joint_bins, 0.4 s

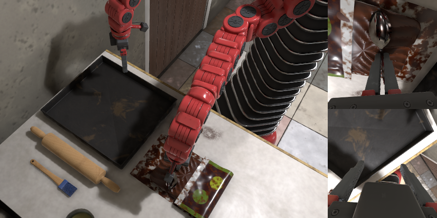R joints -13 34 -10 0 4 -33 33, 658 114 176, 0 0 -100, 0 -100 0, 80. L joints 6 27 24 2 8 -33 -169, 526 515 38, -6 -13 -99, 90 -44 0, 6. Torso joints 672. Camera 698 935 1083, -14 -53 -83, -98 18 5

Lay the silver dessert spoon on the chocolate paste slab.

127 128 128 128 128 128 128 255 127 128 128 128 129 128 128 84 128
